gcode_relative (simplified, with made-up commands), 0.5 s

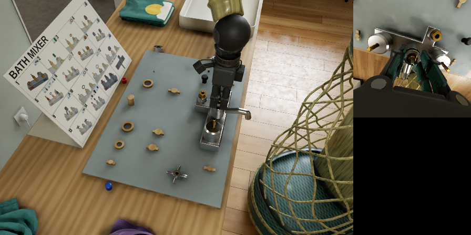R 541 -95 123, 0 -1 -100, -52 -85 1, 33. Camera 845 462 797, -18 -60 -78, -96 29 0

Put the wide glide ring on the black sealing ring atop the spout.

G91 G1 X0.0 Y-0.5 Z-12.0 A0.0 B0.0 C0.0 S0.0
